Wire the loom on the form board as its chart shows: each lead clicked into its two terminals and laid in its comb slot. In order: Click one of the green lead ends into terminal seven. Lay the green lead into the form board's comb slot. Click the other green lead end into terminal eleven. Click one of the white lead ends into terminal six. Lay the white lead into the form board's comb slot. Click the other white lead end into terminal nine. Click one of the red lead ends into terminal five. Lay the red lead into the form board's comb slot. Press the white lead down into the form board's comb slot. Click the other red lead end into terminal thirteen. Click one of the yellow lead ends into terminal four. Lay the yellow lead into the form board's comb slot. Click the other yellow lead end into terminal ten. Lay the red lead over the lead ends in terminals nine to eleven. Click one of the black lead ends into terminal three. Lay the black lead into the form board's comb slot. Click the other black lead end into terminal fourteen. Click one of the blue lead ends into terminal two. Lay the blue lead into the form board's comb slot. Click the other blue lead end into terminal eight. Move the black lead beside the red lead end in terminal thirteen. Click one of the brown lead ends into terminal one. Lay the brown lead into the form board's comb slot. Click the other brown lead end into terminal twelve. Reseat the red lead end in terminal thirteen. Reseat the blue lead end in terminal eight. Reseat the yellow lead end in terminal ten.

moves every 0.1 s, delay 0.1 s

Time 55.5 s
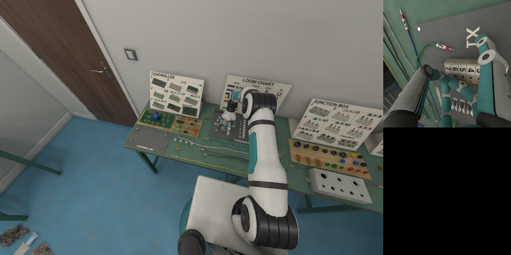C557 R572715390492593465596516521000t500495632i589471646m505505633r494504633l411471645e570592332

hold
hold
R501498499i501500499
R501497499
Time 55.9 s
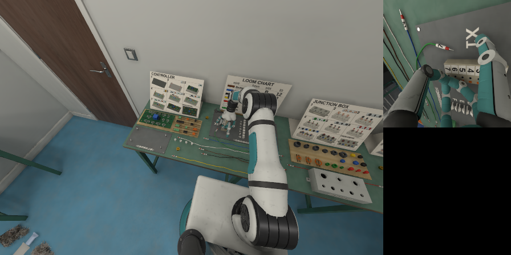C557 R572714390492593465596516521000t500495632i589471645m505505633r494504633l411471645e570592332

hold
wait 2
Rt500513486i502499499m490488487r510490487l498499499
Rt500503493i511496494m495496493r505497493l489496494
Rt500492499i516494490m502506498r498506498l485495491
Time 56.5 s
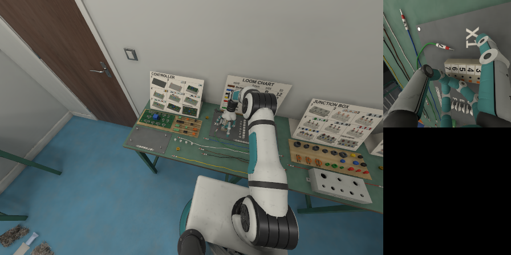C557 R572714390492593465596516521000t500495632i590471644m505505633r494504633l410471644e570592332

Rt500488501i517494489m504509500r496510500l482494488
Ri514495489l486495490
Rm503505501r498505502l491497493
Rl496499496
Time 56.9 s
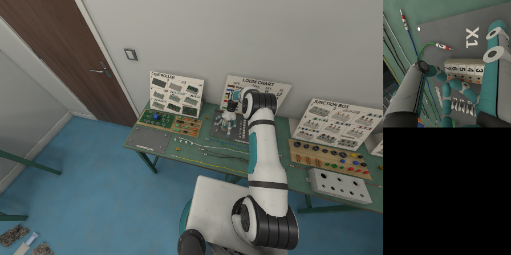C557 R572714390492593465596516521016t500484632i610464632m509512632r491513632l390464631e570592332

Ri503500498
R501496499i502500498l498499498
R501492499i504499496l498499498
R500488499l496499496
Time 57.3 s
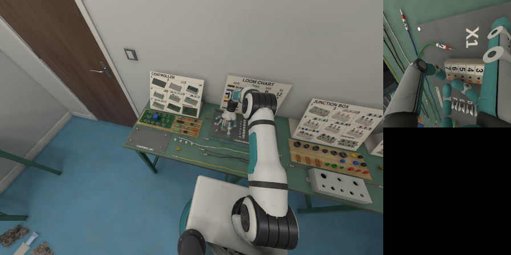C557 R572713390492593465596516521018t500483633i610464631m510514632r490514633l390464631e570591332

R500484499i502499498l498500498
R500485499l499500499
R501491498
hold
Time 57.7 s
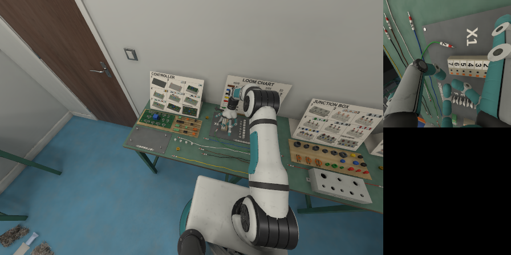C557 R572708390492593465596516521018t500483633i613463629m510514632r490514633l387464629e570587331

R501499499
hold
R498501498501504499500
R493503497504510498500
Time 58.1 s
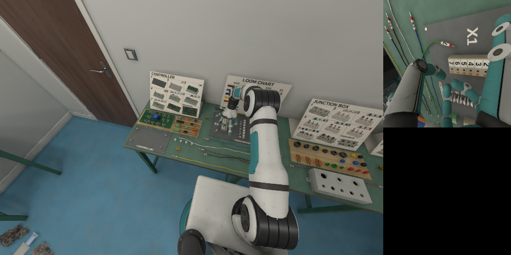C557 R572708390492593465597516521018t500483633i613463629m510514632r490514633l387464629e569587330

R489505496507514498500
R488506495507516498500
R488506496507516497500
R488506496507516497500
